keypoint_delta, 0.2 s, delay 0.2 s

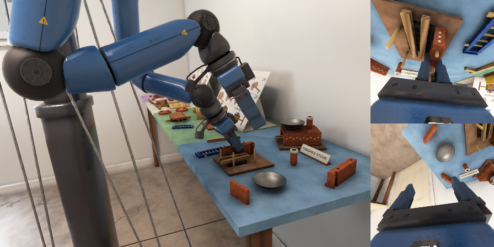R 142 150 543, 46 89 -4, 7 0 100, 94. L 154 323 803, 50 86 14, -28 1 96, 17. Base. Camera 376, -2 27 96, 100 9 0

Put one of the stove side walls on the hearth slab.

R500500501501500500501500500 L499503504502500493498500508 B500500500
